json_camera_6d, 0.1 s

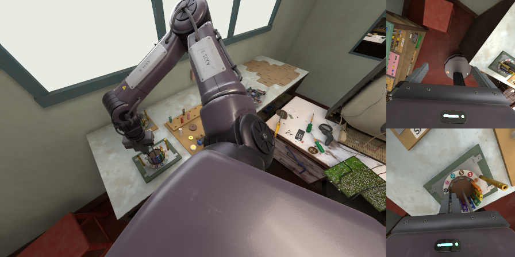R -219 106 597, 0 64 77, 99 -13 10, 5. L -474 207 186, 0 64 77, 45 -69 57, 110. Base. Head -63 50. Camera 612, 0 -64 -77
{"right": {"position": [-0.219, 0.106, 0.597], "rotation": [-0.166, -0.760, 0.628, 0.986, -0.129, 0.103], "gripper": 0.005}, "left": {"position": [-0.474, 0.207, 0.186], "rotation": [-0.894, -0.346, 0.284, 0.448, -0.689, 0.570], "gripper": 0.110}, "base": [0.000, 0.000, 0.000], "head": [-1.106, 0.880]}

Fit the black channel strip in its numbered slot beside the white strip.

{"right": {"position": [-0.219, 0.106, 0.597], "rotation": [-0.165, -0.762, 0.626, 0.986, -0.130, 0.103], "gripper": 0.020}, "left": {"position": [-0.474, 0.207, 0.186], "rotation": [-0.894, -0.347, 0.283, 0.448, -0.689, 0.570], "gripper": 0.110}, "base": [0.000, 0.000, 0.000], "head": [-1.105, 0.879]}
